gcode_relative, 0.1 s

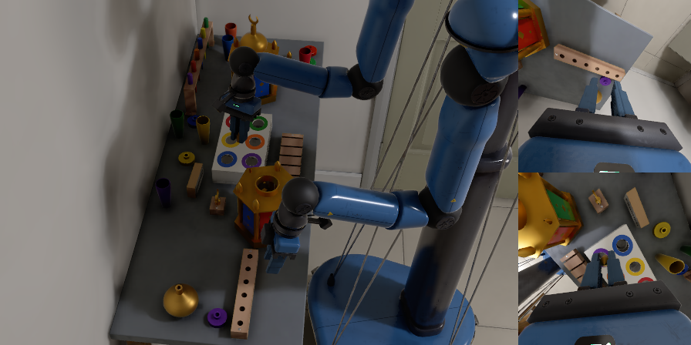R 447 -217 173, 10 16 -98, 78 -63 -2, 15. L 431 213 187, 24 0 -97, 5 100 2, 27. Base. Camera 592 1054 1404, -11 -67 -73, -99 16 0

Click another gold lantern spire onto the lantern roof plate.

T1 G91 G1 X-2.7 Y18.4 Z5.2 A0.4 B-0.3 C4.1 S0.4
